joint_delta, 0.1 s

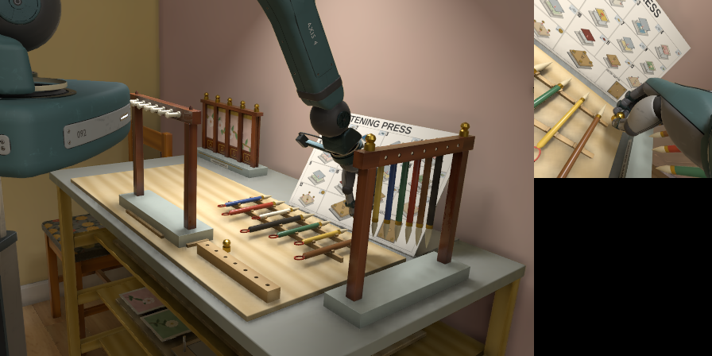R joints -41 62 87 -7 0, 535 434 114, 0 0 -100, 75 66 0, 6, tips 15 35 124, 24 55 125, 6 57 125. Torso joints 782. Base. Camera 424 -589 462, -8 96 -28, 99 10 5

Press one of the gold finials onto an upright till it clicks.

R468406616483503494t502517494i498492498m500492496 B500500500
